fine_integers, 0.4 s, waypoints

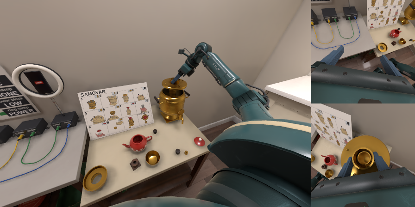R 543 -478 315, 50 28 -82, 47 -88 -1, 59. L 389 352 316, 53 -48 -70, -67 -74 0, 110. Base. Camera 103 -48 569, 68 -44 -58, -55 -84 0
54283,-47817,31469,-27713,-6845,-8729,5923,38889,35243,31634,24838,-9558,10533,11000,0,0,0

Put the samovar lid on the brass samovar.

54546,-47494,30848,-27704,-6849,-8741,4930,38871,35256,31636,24835,-9556,10537,11000,-1,1,0
